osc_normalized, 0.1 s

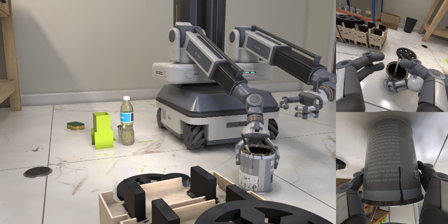R 648 -161 87, 65 -36 -67, 49 87 0, 101, tips 0 -61 146, 12 57 147, -12 56 147. L 689 -79 267, 16 -96 -24, -97 -20 16, 29, tips 0 24 129, 12 -22 131, -12 -23 131. Camera 1467 -764 454, -93 32 -20, 33 94 0

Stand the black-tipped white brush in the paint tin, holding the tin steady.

[-0.004, -0.012, 0.037, 0.000, 0.000, 0.000, -0.37, 0.000, 0.000, 0.000, 0.000, 0.000, 0.000, 0.000, 0.000, 0.000, 0.000, 0.000, 0.000, 0.000, 0.000, 0.000, 0.54, 0.000, 0.000, 0.000, 0.000, 0.000, 0.000, 0.000, 0.000, 0.000]
